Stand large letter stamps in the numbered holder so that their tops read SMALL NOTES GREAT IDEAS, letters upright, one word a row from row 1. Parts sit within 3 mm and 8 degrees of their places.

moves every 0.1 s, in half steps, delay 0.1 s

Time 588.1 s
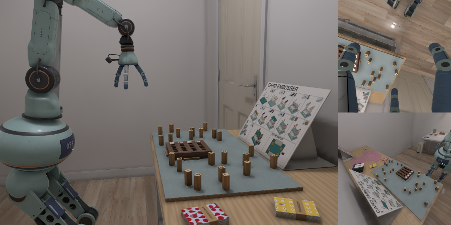C511 R455524559499600500505500600142t500418647i571541647m429541647e379421548

hold
B501499501
B505495502
B510490504
B514484506
B519480509
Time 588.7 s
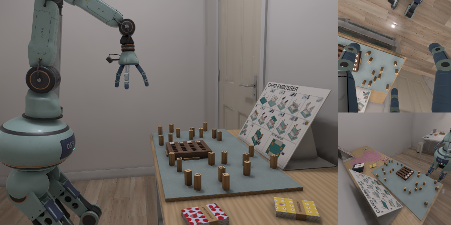C511 R457524557499600500504500600142t500418647i571541647m429541647e381421545

B523476510
B527472512
B529470513
B532467514
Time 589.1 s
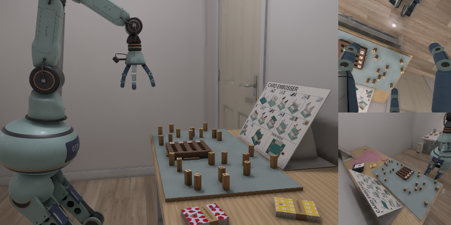C511 R466524549499600500501500600142t500418647i571541647m429541647e390421535

B533466514
B534464515
B534464516
B534464516
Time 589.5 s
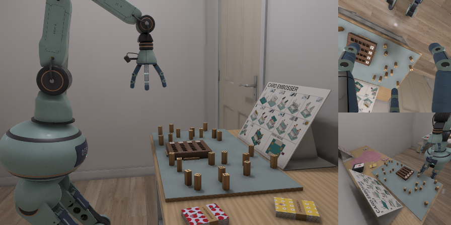C511 R479524538499600500497500600142t500418647i571541647m429541647e405421521

B533466515
B531468514
B529470513
B526473511
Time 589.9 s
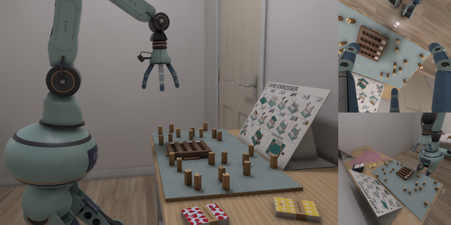C511 R494524527499600500492500600142t500418647i571541647m429541647e420421506

B522477509
B518480508
B513486506
B509491504
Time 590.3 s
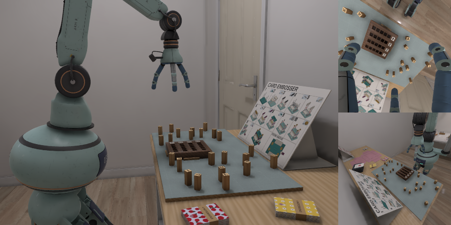C511 R504524520499600500489500599142t500418647i571541647m429541647e431421497

B505495502
hold
hold
R499502503500498500500t500502500i498499500m502499500
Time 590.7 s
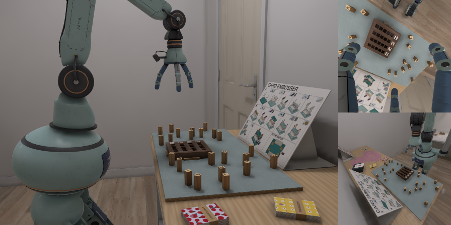C511 R507524518499600500488500599142t500418647i571541647m429541647e434421495

R504506507500494500500t500512500i490494500m510494500
R511516514500486500500i490494500m510494500
R516526521500478500500t500510499i491495499m509495499
R520534528500472500500t500507499i491495499m509495499
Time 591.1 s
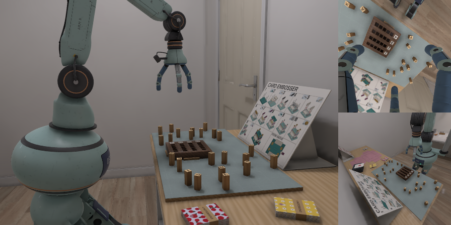C511 R508526520499600500483500599128t500428647i562536647m438536647e436422495

R523538533500468500500t500506500i490495500m510495500
R524540534500468500500t500506500i489494500m511494500
R524540534502468499500t500506500i489494500m511494500
R524540534502466499500t500507500i490494500m510494500
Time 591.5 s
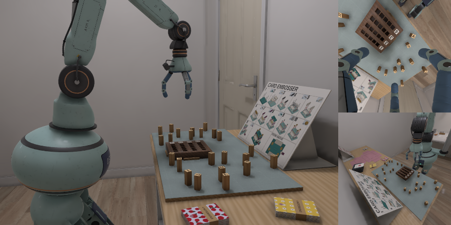C511 R513534526499600500461500592106t500436647i551530647m449530647e446424499

R524540534500466500500t500508500i490494500m510494500
R524540534500466500500t500508500i490494500m510494500
R524538534502466499500t500509500i490494500m510494500
R523538533502468499500t500509500i490494500m510494500
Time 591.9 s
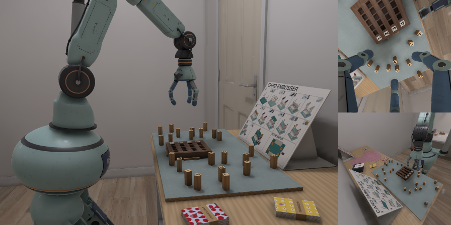C511 R518543534498600499438499579081t500445646i539523647m461523647e456429505

R523538533501468497500t500511500i490494500m510494500
R524540534501466497500t500512500i490494500m510494500
R524540534500466500500t500512500i490494500m510494500
R524540534500466500500t500512500i490494500m510494500
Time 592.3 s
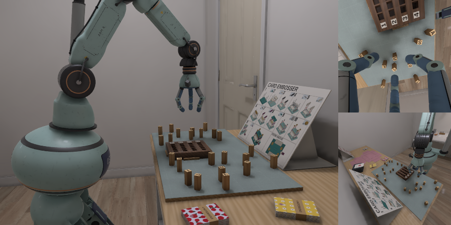C511 R524552541499600500420500560054t500458647i528516647m472516647e464434510

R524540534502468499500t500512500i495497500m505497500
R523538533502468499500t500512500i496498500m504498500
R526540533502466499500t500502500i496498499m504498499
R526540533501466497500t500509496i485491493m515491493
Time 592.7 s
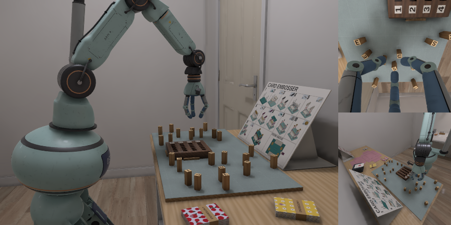C511 R529561549499600500408499538031t500473647i519511647m481511647e472441516

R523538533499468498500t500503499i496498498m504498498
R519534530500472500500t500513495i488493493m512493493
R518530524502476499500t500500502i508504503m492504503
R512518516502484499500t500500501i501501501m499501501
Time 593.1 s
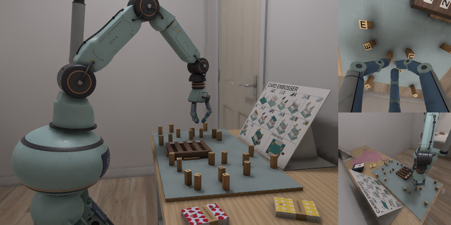C511 R534569556499600499401499514013t500481644i510506643m490506643e479449522

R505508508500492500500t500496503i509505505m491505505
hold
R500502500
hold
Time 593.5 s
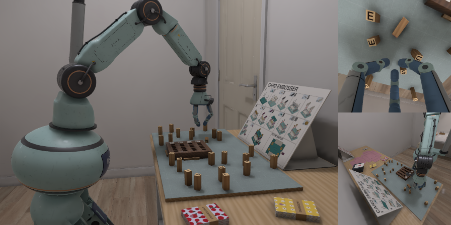C511 R536572558499600500400499506021t500480646i515509646m484509646e481452524

hold
R503500493
R506500484
R513500461
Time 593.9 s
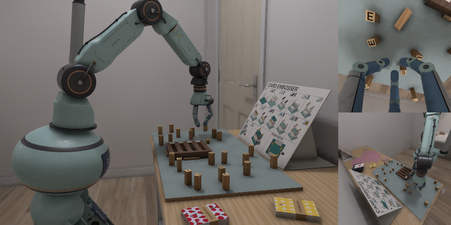C511 R536572558499600500400499506024t500480646i517510647m483510647e481452524

R521500439
R526500429
R525500435
R518498453
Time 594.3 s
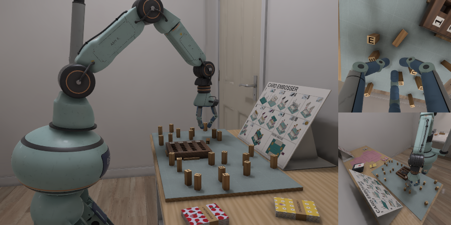C511 R540572546499600500400499506024t500480646i517510647m483510647e483451518

R508498479
R504500491
hold
hold
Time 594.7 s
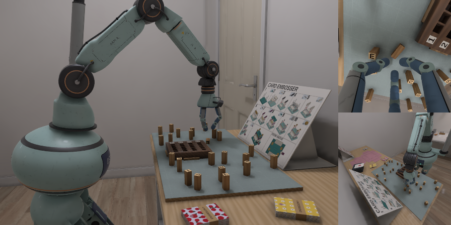C511 R543572539499600500400499507024t500480646i517510647m483510647e483451515

hold
R499502503500506500500t500498500i502501500m498501500
R499506503500516500500
R498514501500538500500t500499500
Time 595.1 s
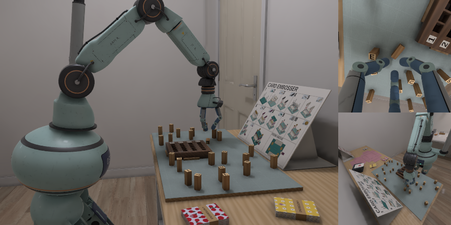C511 R543572540499600500400499510026t500479646i518510647m482510647e484451515

R498520501500560500500
R498522501500566500500
R499522503500564500500
R499516503500546500500
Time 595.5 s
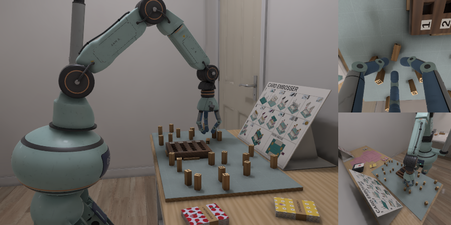C511 R542577540499600500417499556028t500478646i519511647m481511647e486453516

R498508501500526500500
hold
R500500500500502500500
hold
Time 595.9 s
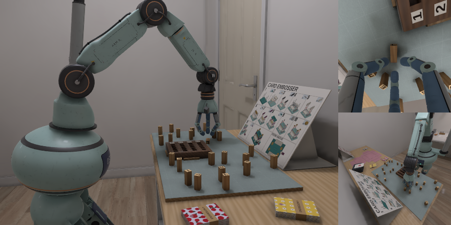C511 R542578540499600500424500565028t500478646i519511647m481511647e486454516

hold
R502514499
R502528499
R502534499
R502532499t500504500i495497500m505497500
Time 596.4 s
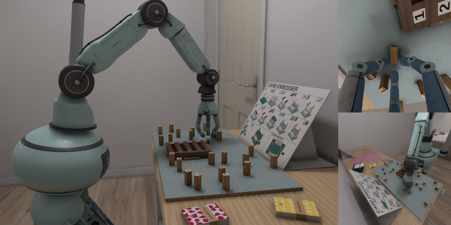C511 R542581540499600500424500565028t500478646i519511647m481511647e487456517

R500522500
R500510500t500504500
R500504500t500504501i495497500m505497500
Rt500504500i495497500m505497500
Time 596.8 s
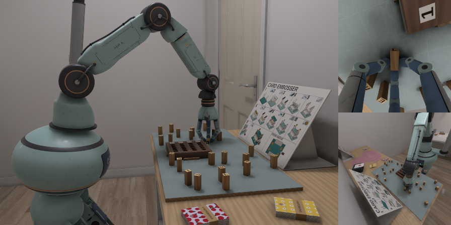C511 R543586540499600500424500565020t500482646i515509647m485509647e489458518

Rt500499500i499500500m505497500
Rt500503498i497498498m503499498
Rt500507497i492495496m506496496
R500504500
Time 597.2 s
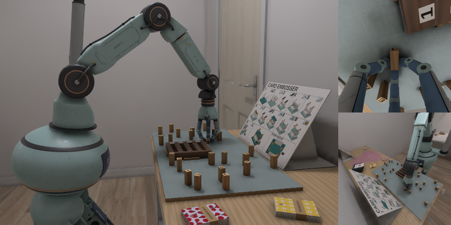C511 R542586540499600500424500565017t500482647i515508648m488507647e489458518

R500498500
R501494502t500505499i493495497m504497498
R499494506t500504498i494496497m504498498
R498494511t500504498i495496497m503498498
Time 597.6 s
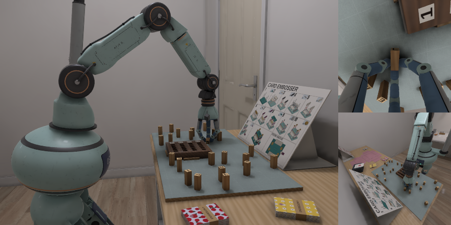C511 R542585540499600500424500565014t500484647i514508647m488506646e489458518

R496494524t500504498
R494498532
R494504528
R496506517
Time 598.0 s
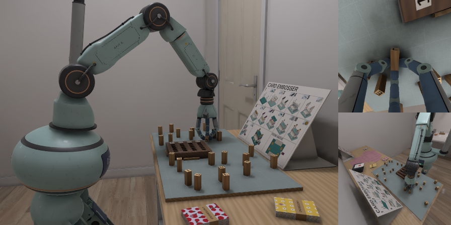C511 R542584545499600500424500565014t500484647i514508647m488507646e488458520

R497508507
R499508503t500503499i496496498m503499499
R500504500t500501500i499499500m501500500
R500498500t500499500i501501500m499500500
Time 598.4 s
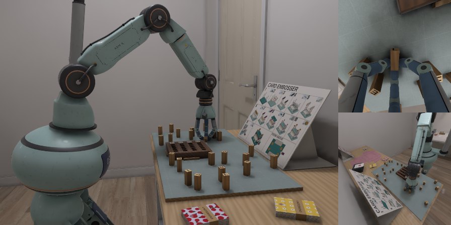C511 R541586547499600500424500565015t500484647i514508647m488507646e489459521

R500490500t500497500i503502500m497501500
R500480500t500495500i504502500m495502500
R500470500501506502500t500495500i504502500m494504500
R501466497502516503500t500497500
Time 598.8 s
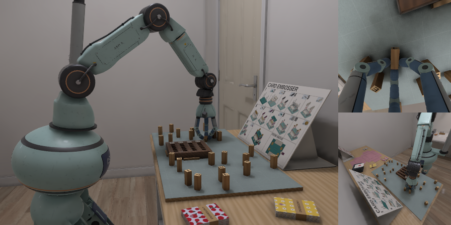C511 R541584547499600500424500565020t500481647i516510647m486508646e488458521

R502472496504538507500
R501484494508562512500
R501490494509580518500
R500490493509592522500
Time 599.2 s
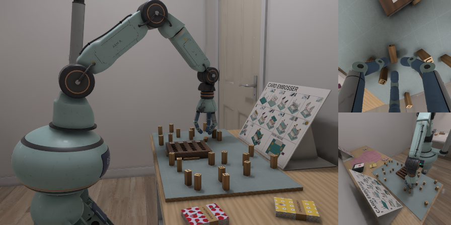C511 R541578546495600504446494584028t500478647i519511647m481511646e487455518

R500492493509598525500
R500494493509596525500
R500496493507598529500
R499496491505596530500
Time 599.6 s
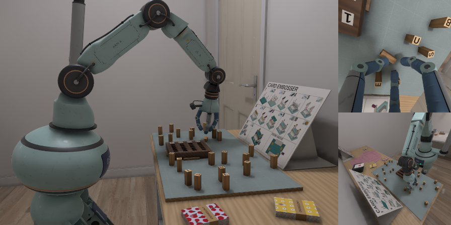C511 R541576545485597518517484597028t500478647i519512647m481511646e489456513

R499496491504596533500
R500496493505596535500
R498500494505594535500
R497500492505588535500
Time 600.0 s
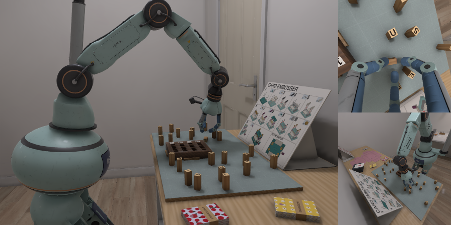C511 R541575544481592535580494560028t500478647i519512647m481511646e491457508

R500500496502554522500
R501500497
hold
hold
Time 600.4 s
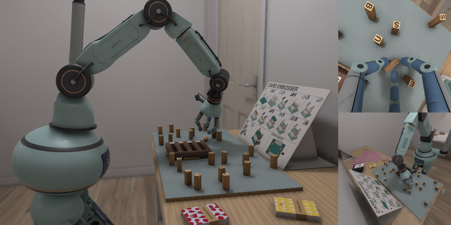C511 R541575544483588544597508521028t500478647i519512647m481511646e491457505

R499500498504538517500
R497500495506578536500
R497502492506592543500
R499502491507592545500
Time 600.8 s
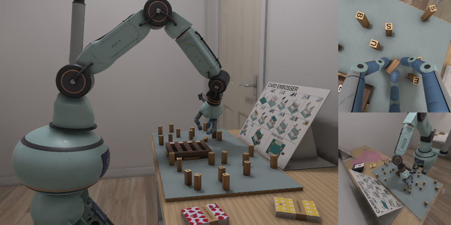C511 R540574543485585550598521493028t500478647i519512647m481511646e492457503

R497502492510590546500
R496504493511588547500
R496506493512588549500
R498506494514586548500
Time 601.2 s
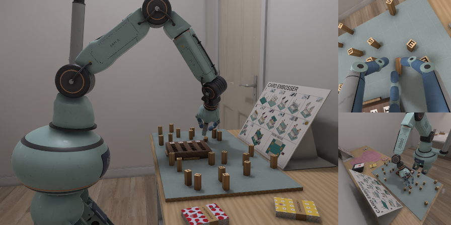C511 R540575542496578563559553439028t500478647i519512647m481511646e492456499

R497508495513576544500
R497510495514562536500
R499508498509540522500
R500506500505520511500
